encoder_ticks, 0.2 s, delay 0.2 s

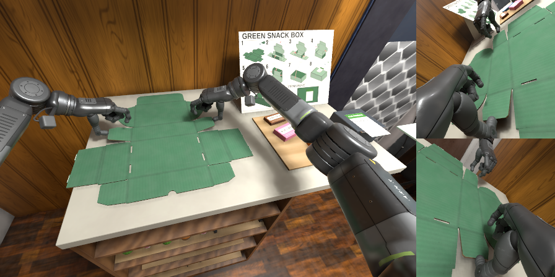R joints 85 29 -62 49 114 -68 -64, 681 -153 37, 10 28 -95, 30 91 30, 40, tips 13 8 114, 15 82 113, 6 43 74, -10 40 66, -22 39 60. L joints 80 25 -48 49 100 -73 -61, 681 139 36, 10 -28 -96, -29 91 -29, 40, tips 14 -8 113, 15 -82 113, 6 -44 74, -10 -40 66, -21 -39 60. Torso joints 179. Base. Head -14 34. Camera 166 -22 443, 69 -20 -69, -24 -97 4
3020,2380,1344,2601,3342,1276,1320,40,13,8,114,15,82,113,6,43,74,-10,40,66,-22,39,60,2963,2333,1505,2610,3187,1223,1356,40,14,-8,113,15,-82,113,6,-44,74,-10,-40,66,-21,-39,60,179,0,0,2048,1885,2440

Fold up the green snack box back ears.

3043,2369,1331,2651,3350,1335,1438,32,17,14,112,15,82,113,6,43,74,-10,40,66,-21,39,61,2978,2310,1514,2648,3179,1262,1468,33,17,-15,111,15,-82,113,6,-44,74,-10,-40,66,-21,-39,60,179,0,0,2048,1886,2440
